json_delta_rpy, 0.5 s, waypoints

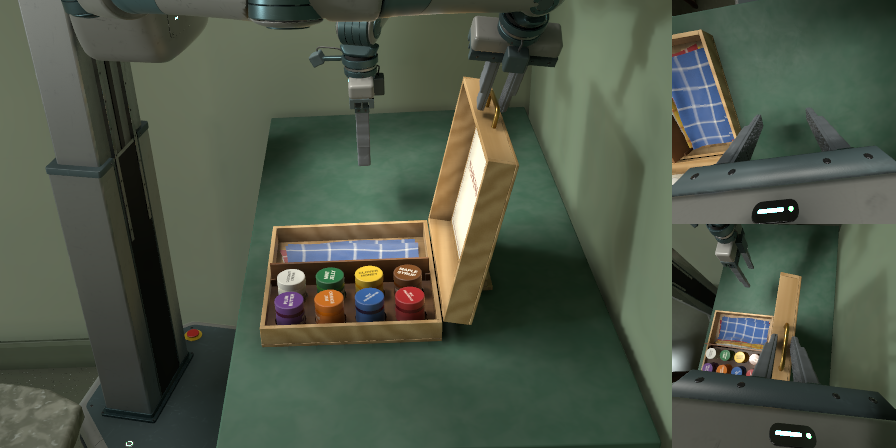R 713 -182 1155, -23 43 -87, 96 22 -14, 24. L 441 60 928, 0 0 -100, -23 97 0, 80. Base. Camera 811 -1515 1751, -23 82 -52, 97 24 -5

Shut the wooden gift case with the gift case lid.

{"right": {"position": {"x": -0.7, "y": -0.6, "z": 0.2}, "rotation": {"roll": 0.1, "pitch": -0.2, "yaw": 0.0}, "grip": 0.15}, "left": {"position": {"x": 0.1, "y": 0.0, "z": 0.1}, "rotation": {"roll": 0.0, "pitch": 0.1, "yaw": -0.1}}}
